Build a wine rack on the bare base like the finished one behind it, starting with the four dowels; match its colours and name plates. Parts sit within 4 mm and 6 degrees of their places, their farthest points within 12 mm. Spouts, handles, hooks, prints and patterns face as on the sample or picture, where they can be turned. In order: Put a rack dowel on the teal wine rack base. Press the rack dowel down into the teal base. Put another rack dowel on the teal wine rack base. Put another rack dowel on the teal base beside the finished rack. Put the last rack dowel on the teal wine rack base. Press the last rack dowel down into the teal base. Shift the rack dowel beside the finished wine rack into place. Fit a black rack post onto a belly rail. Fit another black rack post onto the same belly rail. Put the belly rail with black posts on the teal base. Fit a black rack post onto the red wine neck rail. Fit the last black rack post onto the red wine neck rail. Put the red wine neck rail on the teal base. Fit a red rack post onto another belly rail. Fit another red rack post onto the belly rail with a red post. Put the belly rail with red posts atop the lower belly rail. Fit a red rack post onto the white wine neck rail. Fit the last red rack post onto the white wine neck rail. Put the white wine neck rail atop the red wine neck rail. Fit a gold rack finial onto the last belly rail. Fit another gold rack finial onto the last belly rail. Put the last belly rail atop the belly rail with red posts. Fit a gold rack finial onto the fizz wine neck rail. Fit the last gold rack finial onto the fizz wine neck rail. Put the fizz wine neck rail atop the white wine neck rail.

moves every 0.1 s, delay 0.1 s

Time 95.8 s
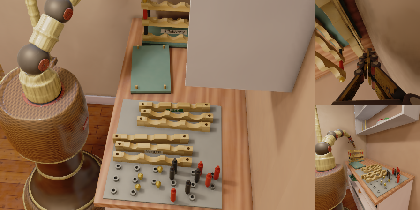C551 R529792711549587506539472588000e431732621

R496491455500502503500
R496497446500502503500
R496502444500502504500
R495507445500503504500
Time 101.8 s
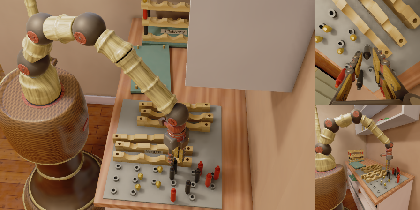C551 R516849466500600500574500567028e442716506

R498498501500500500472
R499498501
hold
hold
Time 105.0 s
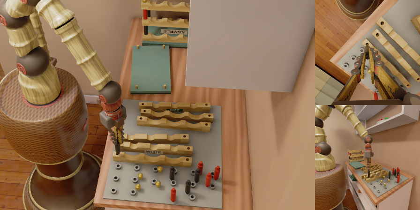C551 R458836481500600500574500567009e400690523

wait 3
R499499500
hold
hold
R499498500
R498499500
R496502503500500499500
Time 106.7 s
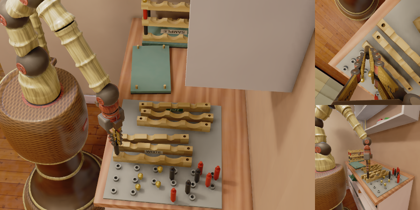C551 R456841483501600500574499567009e401691522

R498512501
R498514502
R497513502
R496513503
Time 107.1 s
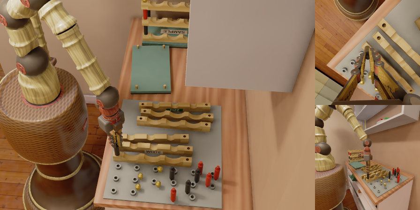C551 R456843483501600501574499567009e403692521

hold
hold
R498506501
R499500500500500500512
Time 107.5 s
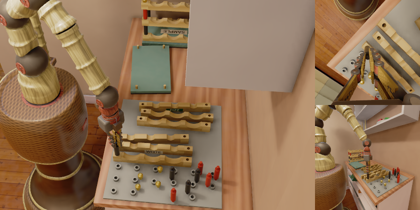C551 R456844483502600500574499567009e403692521

R499499500500500500500
hold
hold
hold
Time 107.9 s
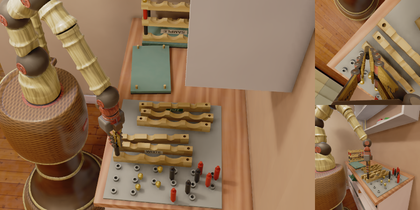C551 R456844482501600500574499567010e403692521

hold
hold
hold
R499497501500500500507
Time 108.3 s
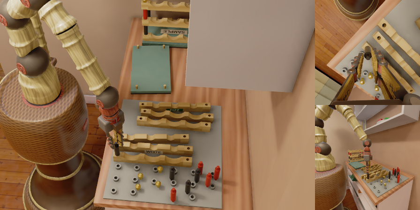C551 R456844482501600500574499567021e403692521

R499491501
R501485500
R508481496
R517481492
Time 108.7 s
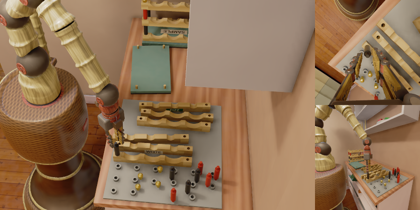C551 R456840482501600500574499567028e401691522

R531486486
R541492481
R548497478
R548501478
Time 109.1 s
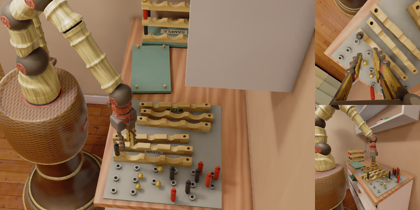C551 R471835476501600501574499567028e407692519

R547503478499500500500
R546504479
R548505479
R547506479
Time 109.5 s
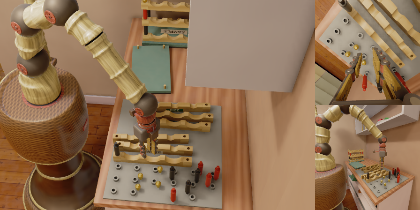C551 R492837466499600500574500567028e422700511

R545505480
R540504482
R531503487
R520501492
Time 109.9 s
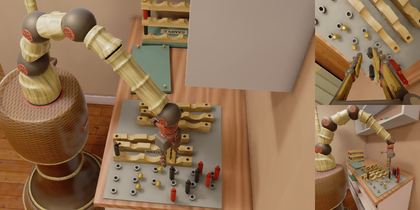C551 R510840457499600500574500567028e435710504

R508499497
R502498500
hold
R499498501500500500500
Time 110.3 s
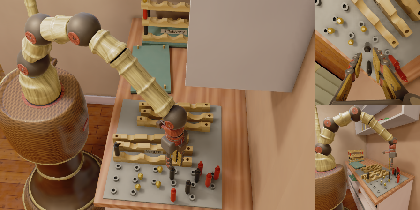C551 R514841456500600500574500567028e438713502

hold
hold
R498507503
R496515504
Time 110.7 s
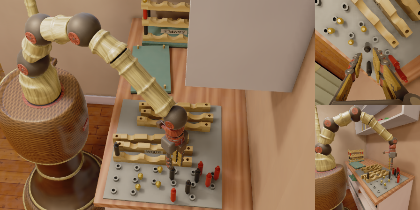C551 R514841456500600500574500567028e439713502

R496520504
R498517502
R498510502
hold
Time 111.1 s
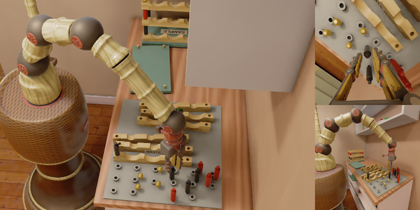C551 R513849457500600500574500567028e440716501

hold
R499498501500500500472
hold
hold
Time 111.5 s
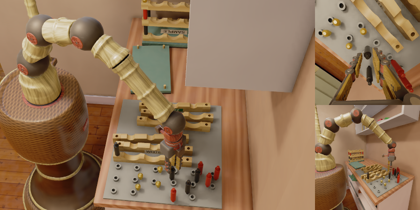C551 R513849457500600500574500567028e441717501

hold
hold
hold
hold
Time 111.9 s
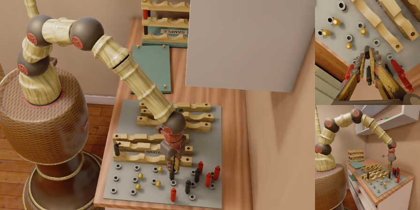C551 R513849457500600500574500567011e441717501

hold
hold
hold
R499490501
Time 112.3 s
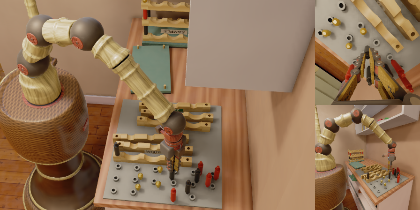C551 R513849457500600500574500567010e441717501

R500482502
R502477504
R506478508
R514479515
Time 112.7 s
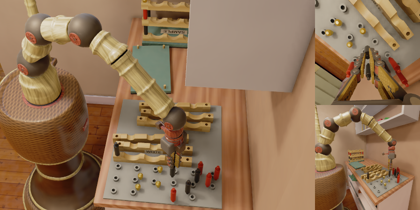C551 R514843458500600500574500567010e439714502

R521482521
R521486521
R518489518
R518491519
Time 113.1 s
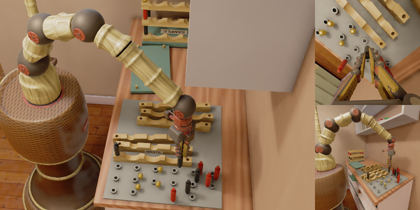C551 R522837465499600500574500567010e441713507

R520492521
R518497519
R511503513
R505503506
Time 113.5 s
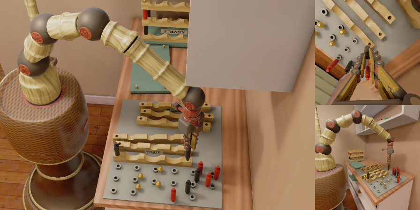C551 R530835473499600500574500567010e445714510

R500500501
hold
hold
R497503502
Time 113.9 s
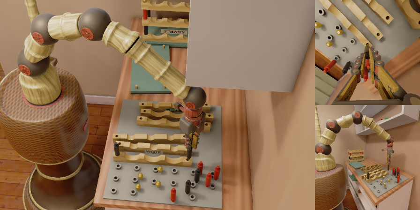C551 R531836473500600500574500567010e446715511

R495508505
R496508504500500499500
R498503502
R499501500
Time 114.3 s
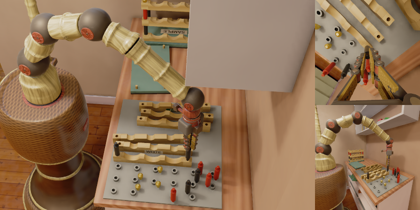C551 R530839475500600500574499567010e446715511

R499503500
R498505501
R497507501500500501500
R497509501
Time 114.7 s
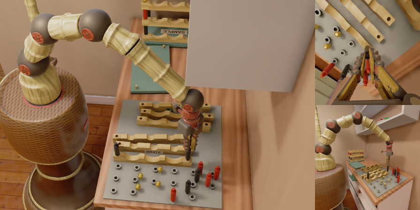C551 R530841475501600500574499567010e446716511

R497512501
R497513501
R497514501
R496513502
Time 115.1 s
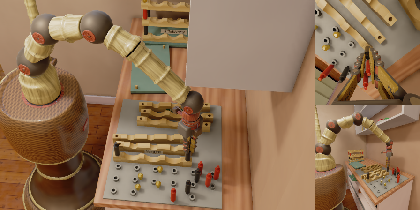C551 R530844475500600500574500567010e448718510

R495515502501500501500
R495516502
hold
hold
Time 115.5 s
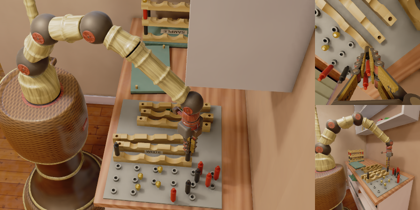C551 R530844475501600500574499567009e448718510

R497507501
R498500500500500500512
R499499500
hold
hold
